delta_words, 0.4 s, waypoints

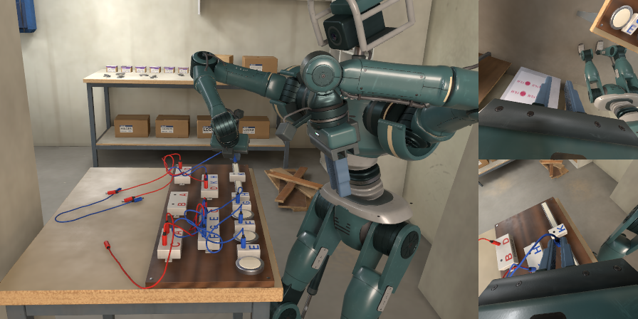R -3 441 1365, 16 67 72, 98 0 -21, 11. L 188 290 740, 26 97 4, -18 1 98, 26. Base. Camera 1432, 1 31 95, 100 -3 0

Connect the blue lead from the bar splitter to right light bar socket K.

R down 33 away 35 tipaway 0 close 4 L right 0 B500500500
